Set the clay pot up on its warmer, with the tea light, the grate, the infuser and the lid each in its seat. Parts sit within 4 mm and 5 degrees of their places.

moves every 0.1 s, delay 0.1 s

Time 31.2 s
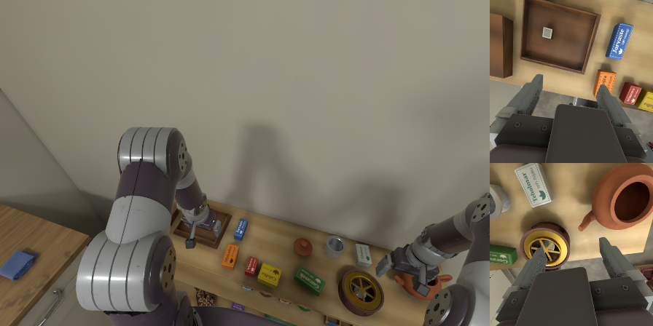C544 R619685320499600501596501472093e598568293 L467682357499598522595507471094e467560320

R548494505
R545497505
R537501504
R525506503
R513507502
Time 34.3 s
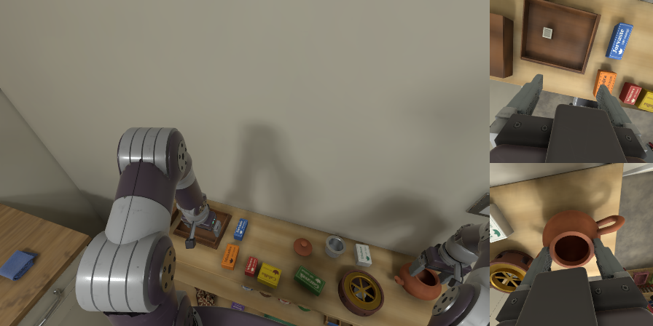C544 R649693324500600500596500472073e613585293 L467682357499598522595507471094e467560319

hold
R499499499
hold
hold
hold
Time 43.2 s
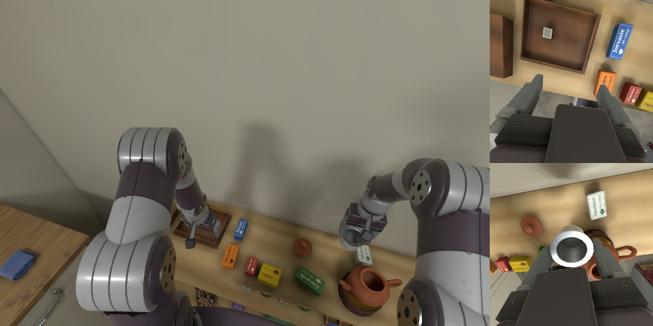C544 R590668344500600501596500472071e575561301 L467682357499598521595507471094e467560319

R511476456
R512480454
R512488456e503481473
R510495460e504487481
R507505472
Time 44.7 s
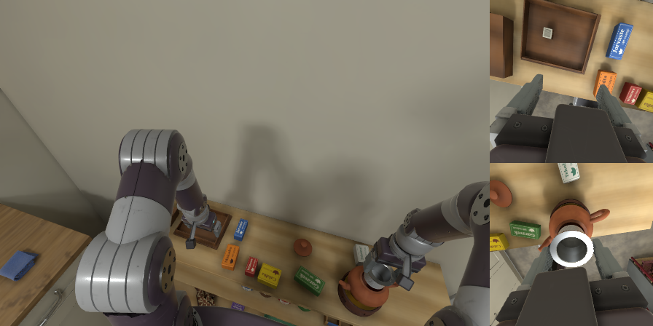C544 R598667316500600499596500472071e579550284 L467683358499598522595507471094e467561320

R499516498
R499519499
R500520499
R500518499
R500514499501500500500
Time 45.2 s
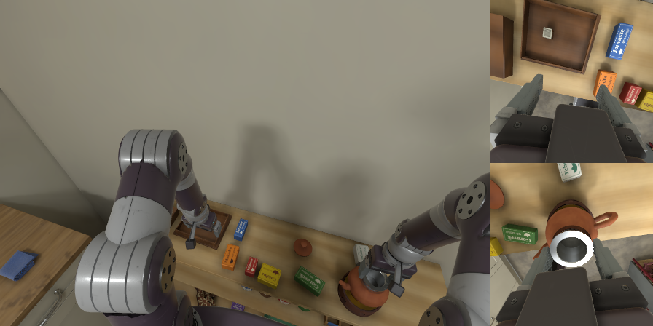C544 R598677316500600500596500472071e583556289 L467683357499598522595507471094e467561320

R499510499
R499505499
hold
hold
hold
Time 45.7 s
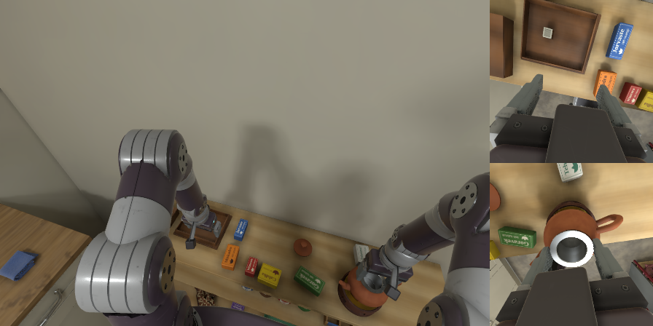C544 R598680316500600500596500472071e584560292 L467683357499598522595507471094e467561320

R500500499500500500512
hold
hold
hold
R499493499
R498482500
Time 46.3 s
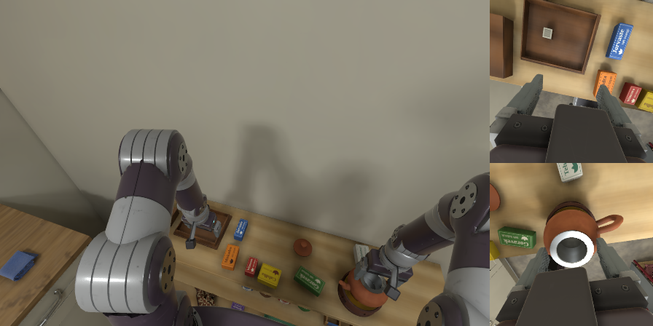C544 R598681316500600500596500472083e584560292 L467683357499598522595507471094e467561320

R491476508
R481477520
R472486530499500500467
R467498535
R465508537
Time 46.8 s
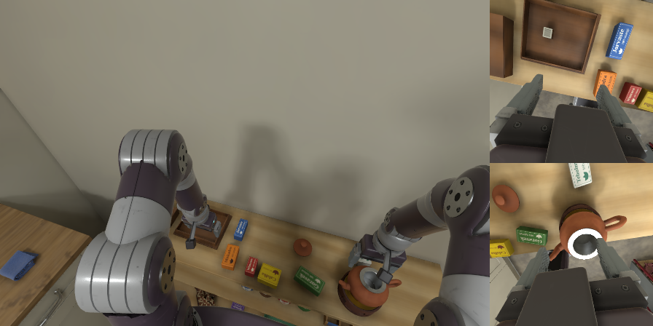C544 R591671324501600500596499472078e577555291 L467683358499598522595507471094e467561320

R465511537
R465513536
R465515535
R467519535
R468524534
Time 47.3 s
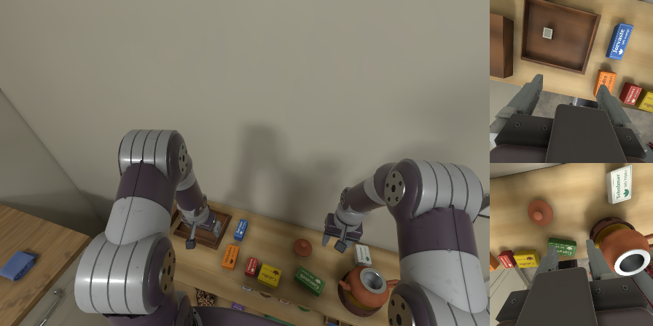C544 R572677343501600499596499472050e566563304 L467683357499598522595507471094e467561319

R472530528
R479534522
R487532514
R493527506
R498517501
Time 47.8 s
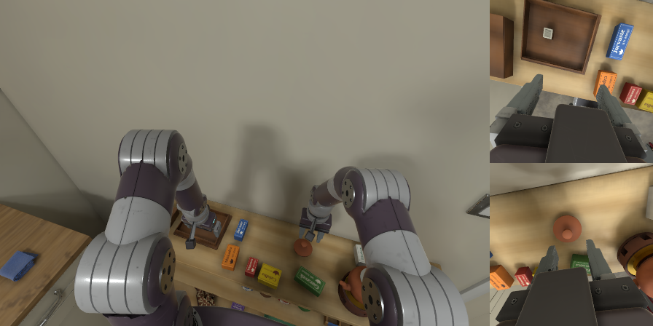C544 R560693357500600499596499472050e559580315 L467683357499598522595507471094e467561319

R500507499
hold
R500500499501500500500
hold
hold
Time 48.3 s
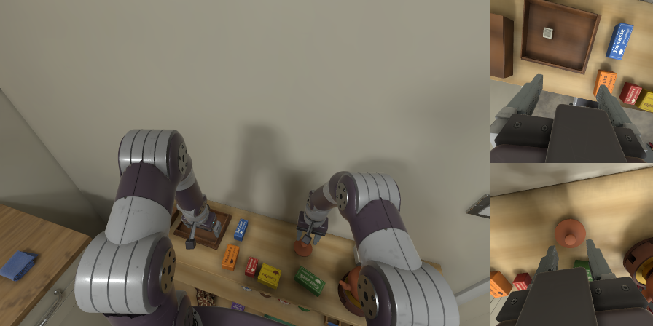C544 R559697357500600500596500472050e559583317 L467683357499598522595507471094e467561319

R499508499
R498518499
R499521498
R500518499
R500514499
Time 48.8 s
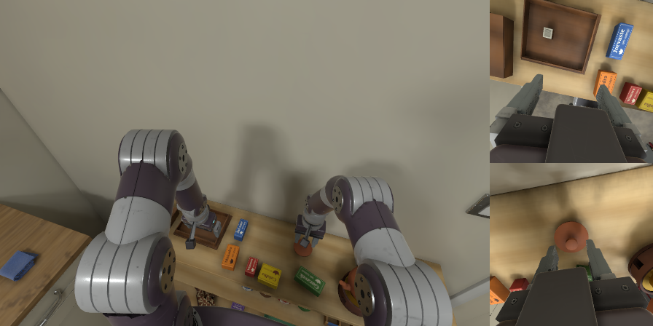C544 R558703357500600500596500472050e558588319 L467683357499598522595507471094e467561319

R500510499
R500505499
hold
hold
R500499499500500500460
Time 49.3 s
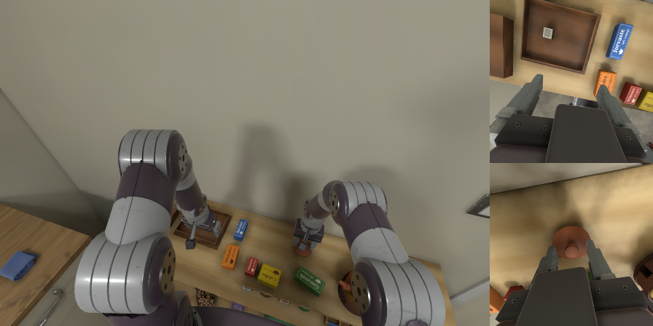C544 R558708357500600500596500472050e558592320 L467683357499598522595507471094e467561319

R500499498500500500460
R500499499500500500460
R500499499500500500478
hold
hold
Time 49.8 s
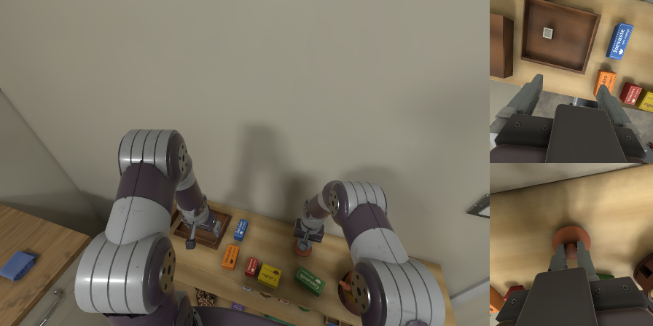C544 R558708357500600500596500472022e558592320 L467683357499598522595507471094e467561319

hold
R501499499
hold
hold
R501499499
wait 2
R500487498
R501474498
R502463497
R504456495500500500500
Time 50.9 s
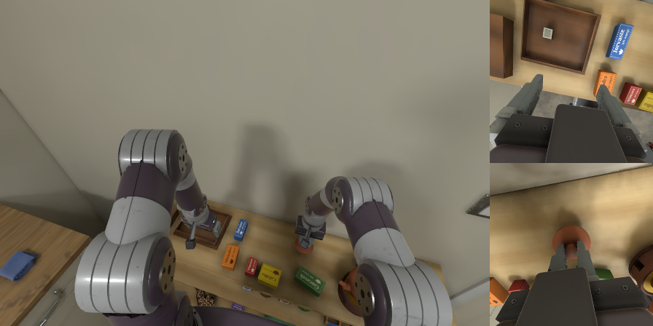C544 R559701357500600500596500472022e558588318 L467683357499598522595507471094e467561319

R508452491
R514453485
R520458478
R525463473
R529470469
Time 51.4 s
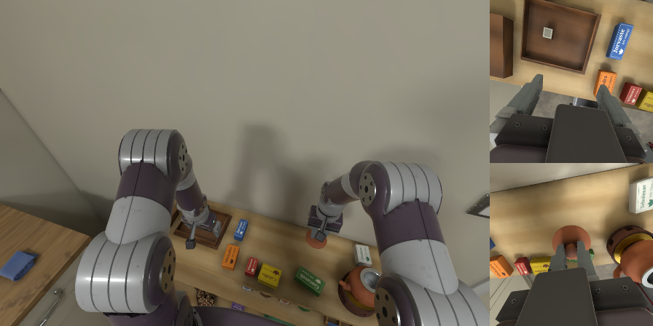C544 R565678350500600501596500472022e562568308 L467683357500598521595507471094e467561319

R532476466
R534481464
R534485463
R534487462
R534489463499500500500
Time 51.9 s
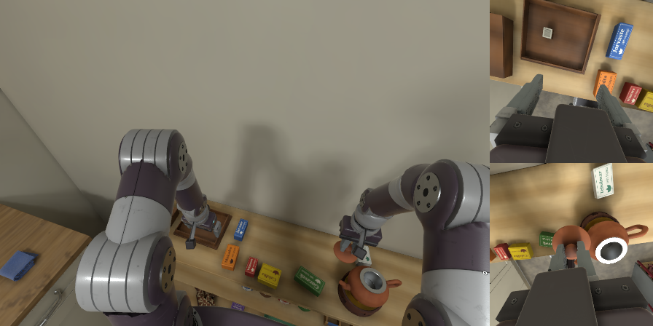C544 R583668333500600501596501472022e570555294 L467683357499598521595507471094e467561320

R532491465
R529494468
R522500476
R514505484
R506505492
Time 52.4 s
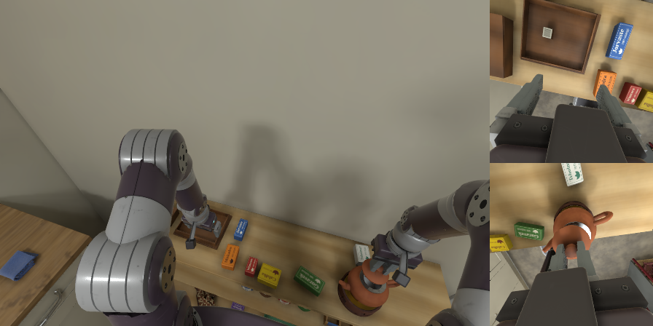C544 R597665319500600501596501472022e578550284 L467683357499598522595507471094e467561320

hold
hold
hold
hold
R500507499
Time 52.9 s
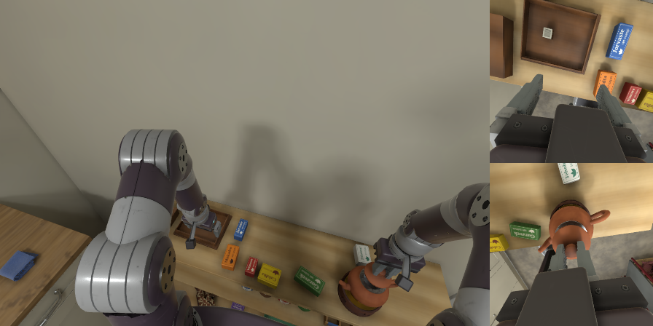C544 R598666317500600500596500472022e579551284 L467683357499598522595507471094e467561320

R499514498
R499514499
R499511499
R500508499
R500507499
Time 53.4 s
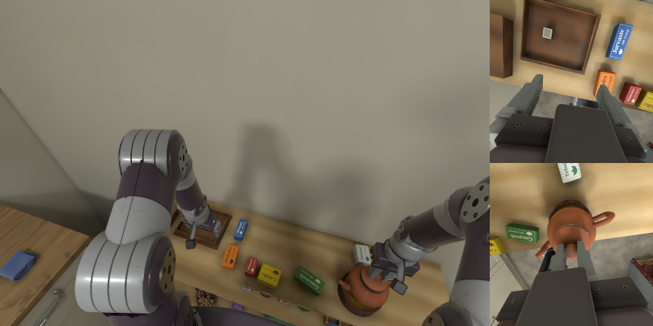C544 R598673316500600500596500472022e581554287 L467683357499598522595507471094e467561319

hold
R499501499
hold
hold
R500499499500500500515
hold
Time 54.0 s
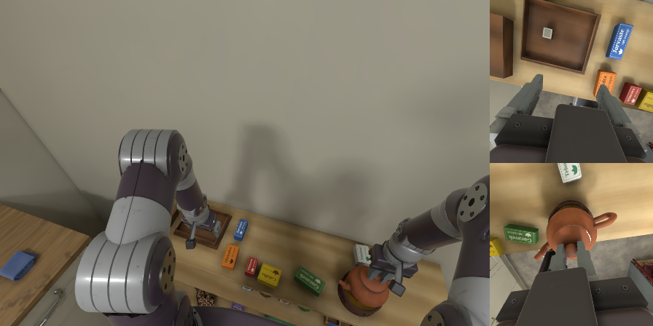C544 R598674317500600500596500472022e582556288 L467683357499598522595507471094e467561320

hold
hold
R500498499
R500489498
R499478497
R497469491
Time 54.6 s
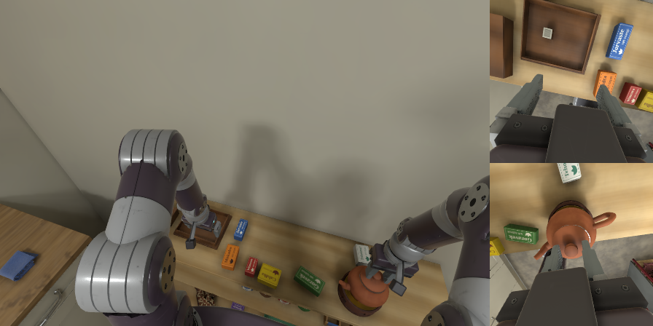C544 R598673316500600500596500472037e581555287 L467683357499598522595507471094e467561319

R494466483500500500540
R492472474500500500540
R490480470499500500540
R491488474499500501517
R494494481
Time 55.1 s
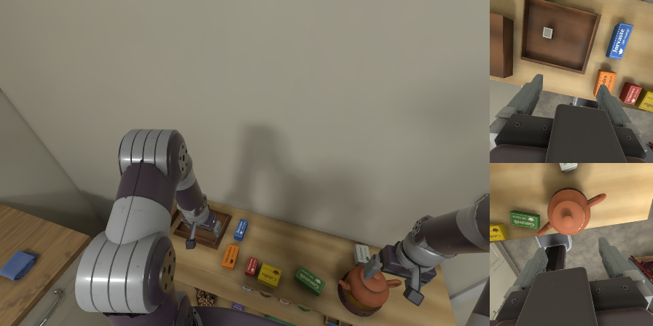C544 R595658307501600501596500472091e574544273 L467683357499598522595507471094e467561320

R497498489
hold
hold
hold
hold
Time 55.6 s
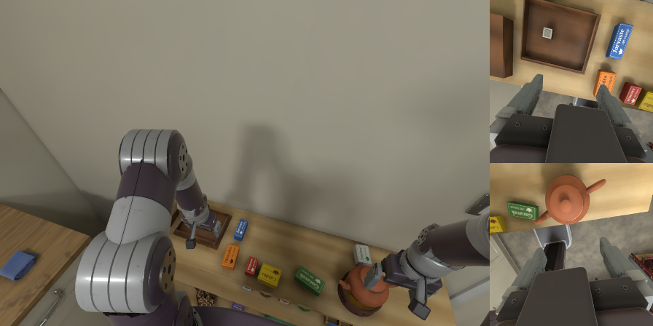C544 R593657302500600500596500472094e572542269 L467683358499598522595507471094e467561320

hold
hold
hold
hold
hold
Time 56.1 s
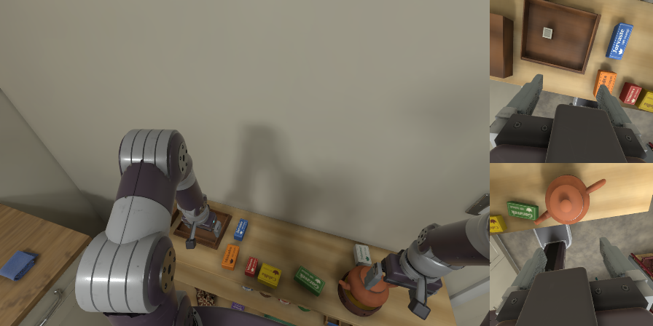C544 R593657302500600500596500472094e572542270 L467683358499598522595507471094e467561320

hold
hold
hold
hold
hold
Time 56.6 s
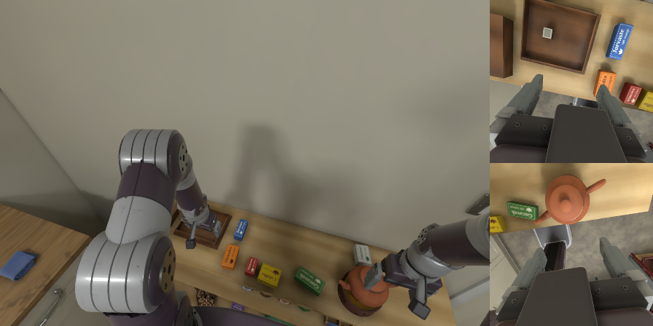C544 R593657302500600500596500472094e572542270 L467683358499598522595507471094e467561320

done
